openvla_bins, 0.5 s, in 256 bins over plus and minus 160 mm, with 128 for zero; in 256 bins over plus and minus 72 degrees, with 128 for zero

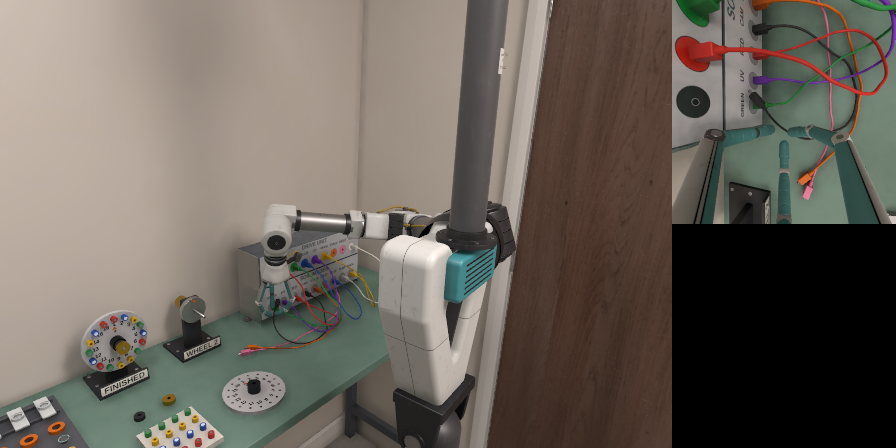R -185 258 1318, -11 80 59, 24 60 -76, 20, tips 0 -23 199, 11 7 199, -11 7 200. Base. Camera 716, 2 -96 -29

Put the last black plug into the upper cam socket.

128 128 128 128 128 128 15 128 128 128 123 126 128 133 125 128 128 128 128
